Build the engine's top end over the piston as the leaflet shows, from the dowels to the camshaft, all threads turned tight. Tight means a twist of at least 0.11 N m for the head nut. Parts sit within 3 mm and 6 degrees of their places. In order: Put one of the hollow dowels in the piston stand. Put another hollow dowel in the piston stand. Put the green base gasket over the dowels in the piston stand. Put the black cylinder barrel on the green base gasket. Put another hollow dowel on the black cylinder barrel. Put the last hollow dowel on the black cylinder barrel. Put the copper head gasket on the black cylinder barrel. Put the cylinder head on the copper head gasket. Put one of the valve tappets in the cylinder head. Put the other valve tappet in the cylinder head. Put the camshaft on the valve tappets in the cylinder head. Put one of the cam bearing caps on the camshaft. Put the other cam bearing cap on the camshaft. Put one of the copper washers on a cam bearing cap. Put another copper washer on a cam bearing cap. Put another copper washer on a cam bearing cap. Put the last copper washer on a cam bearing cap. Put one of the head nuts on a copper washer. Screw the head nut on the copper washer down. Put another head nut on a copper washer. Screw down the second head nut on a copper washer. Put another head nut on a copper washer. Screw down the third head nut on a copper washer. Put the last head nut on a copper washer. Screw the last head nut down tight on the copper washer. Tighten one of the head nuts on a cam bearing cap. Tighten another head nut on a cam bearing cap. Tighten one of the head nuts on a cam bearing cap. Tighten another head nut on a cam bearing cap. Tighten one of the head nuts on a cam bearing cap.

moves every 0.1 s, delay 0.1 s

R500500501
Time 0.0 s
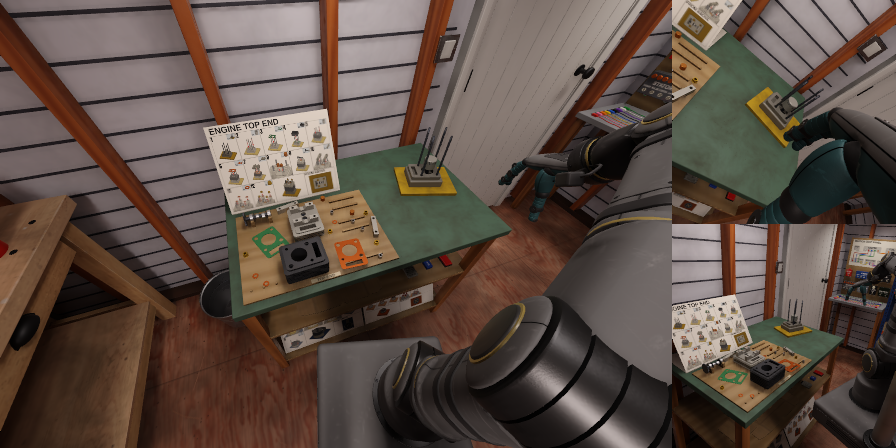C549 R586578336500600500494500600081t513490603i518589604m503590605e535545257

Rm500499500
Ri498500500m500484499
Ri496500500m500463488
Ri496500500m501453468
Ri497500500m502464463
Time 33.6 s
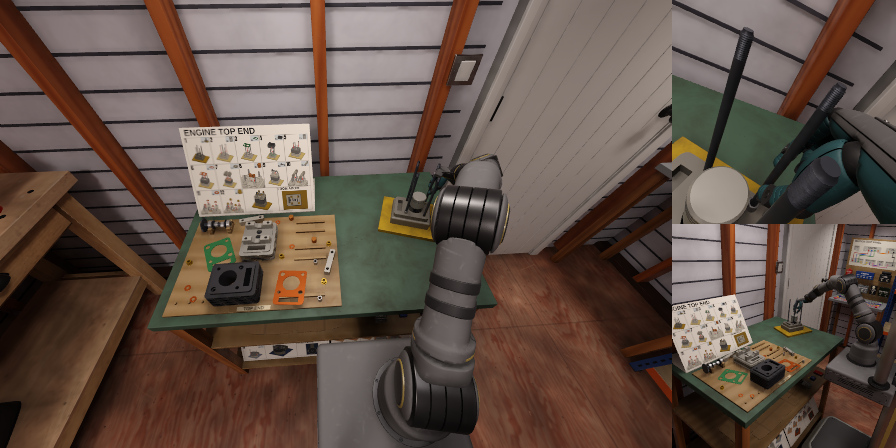C550 R576628402468594513525495597010t512523604i513555605m505536562e546563308

R500476500
R500486500
hold
hold
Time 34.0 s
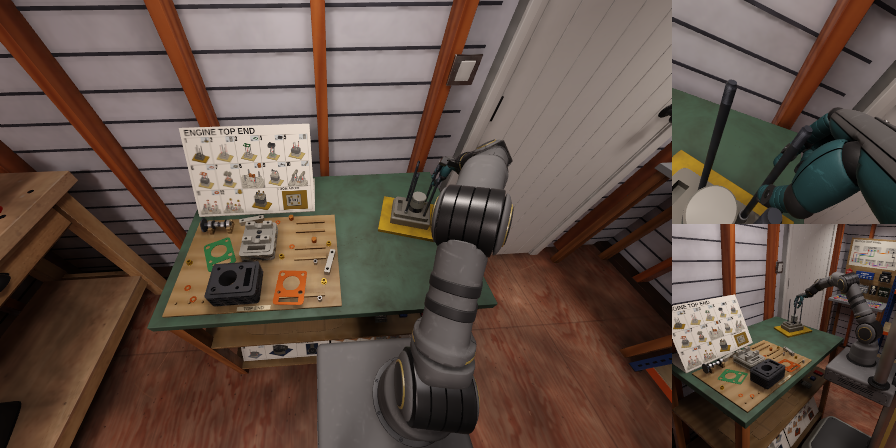C550 R576621402468594513525495597010t512523604i513556605m505536562e545561306

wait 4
R499500501
hold
hold
R500500500
hold
hold
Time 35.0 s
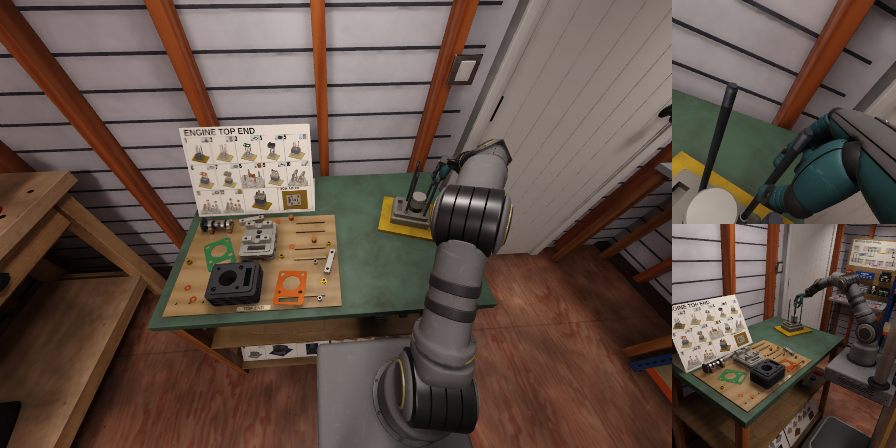C550 R576621402468594513525495597010t512523604i513556605m505536562e545561306

R501491500
R501481500
R500467500
R500459500
R500455500
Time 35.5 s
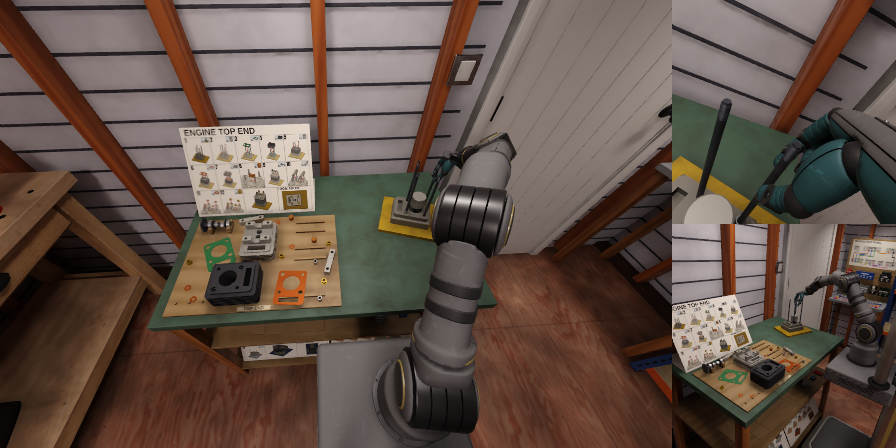C550 R576615402468594513525495597010t512523604i513555605m505536562e545560305

R501457500
R500465500
R500474500
R500485500
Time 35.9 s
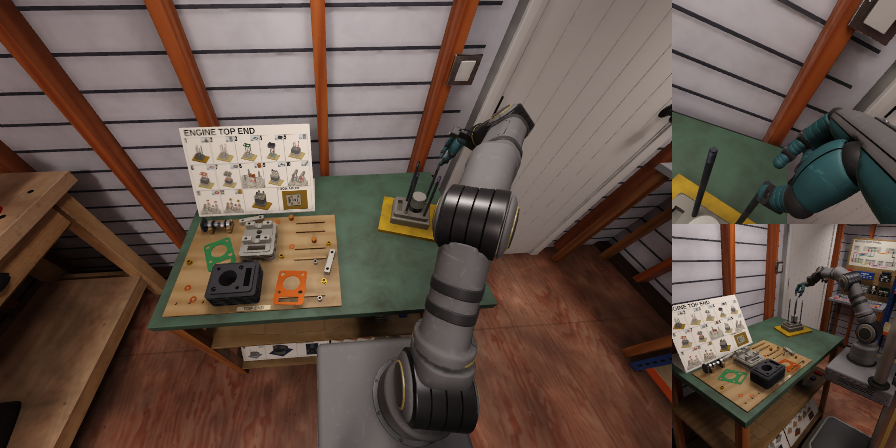C550 R576600402468594513525495597010t512523604i513555605m505536562e545559304

hold
hold
hold
B500501500
B500507500
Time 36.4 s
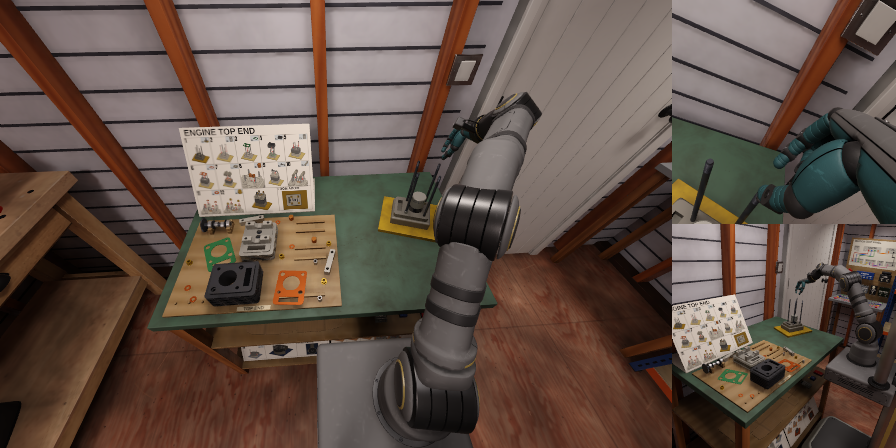C550 R576597402468594513525495597010t512523604i513556605m505536562e545559304

B500520500
B501535500
B501547500
B501556500
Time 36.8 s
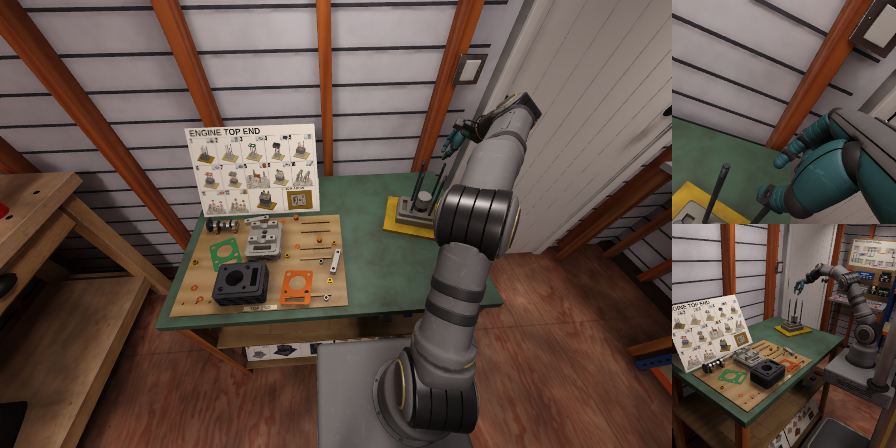C550 R574597398468594513526495596010t512523604i513555605m505536562e541560301

B501562500
B502564500
B502561500
B502555500
